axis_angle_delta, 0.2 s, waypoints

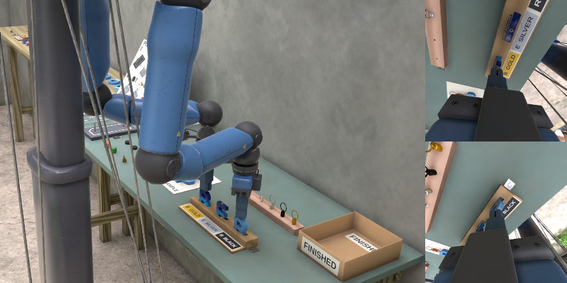R 319 -147 83, 0 1 -100, -71 -70 -1, 2. L 323 32 82, 0 0 -100, -99 -10 0, 2. Base. Camera -550 -1222 860, 53 75 -38, 83 -56 5

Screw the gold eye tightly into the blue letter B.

right position: 0.1 0.0 0.0; rotation: -0.02 0.01 -1.00 24.0; gripper: 0.0
left position: 0.0 0.0 0.0; rotation: 0.00 0.00 -1.00 12.0; gripper: 0.0
base: 0.0 0.0 0.0
